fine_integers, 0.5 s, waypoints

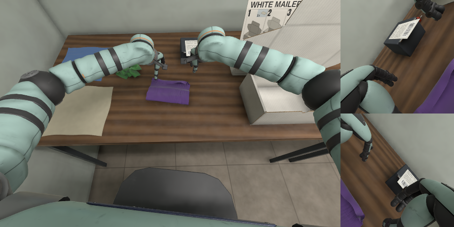R 597 -40 116, 0 0 -100, 98 18 0, 23, tips 13 21 104, 18 57 106, 3 57 105. L 611 110 74, 0 0 -100, -98 19 0, 81, tips 12 9 104, 18 -89 104, 3 -88 106. Base. Head 6 54. Camera 132 8 565, 47 6 -88, 10 -100 -1
59709,-3975,11644,-20151,-24095,-38,2262,1271,2139,10421,1754,5669,10577,325,5652,10475,61072,11008,7416,19933,-24249,-10,8060,1248,933,10359,1765,-8855,10440,340,-8802,10564,0,0,0,982,9487

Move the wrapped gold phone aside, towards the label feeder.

47740,-13617,17340,-19780,-24326,0,2271,1270,2140,10428,1693,5698,10544,323,5646,10478,53528,6385,8668,21442,-22957,-118,8060,1255,934,10361,1758,-8844,10444,346,-8825,10561,-12,12,-1,990,9485
